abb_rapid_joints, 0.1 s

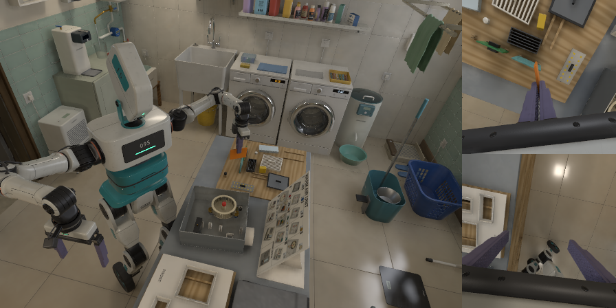R joints 141 59 -126 86 -67 101 -104, 449 -409 270, 0 -1 -100, -82 -58 0, 128. L joints 71 100 -54 119 -78 104 86, 291 462 175, -1 0 -100, 90 -43 -1, 4. Torso joints 361. Base. Camera 1095 -477 1105, -53 58 -61, 70 71 7
T_ROB_R: MoveAbsJ [140.7,58.8,-125.9,86.0,-67.0,101.1,-104.0], vmax, fine, tool0;
T_ROB_R: g_MoveTo 128.0;
T_ROB_L: MoveAbsJ [71.0,100.5,-53.7,119.4,-78.1,104.1,86.1], vmax, fine, tool0;
T_ROB_L: g_MoveTo 3.7;
Set_torso [360.8];
Set_base [0.0,0.0,0.0];

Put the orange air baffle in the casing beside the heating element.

T_ROB_L: MoveAbsJ [70.8,91.0,-51.1,121.4,-78.8,106.6,78.4], vmax, fine, tool0;
T_ROB_L: g_MoveTo 0.5;
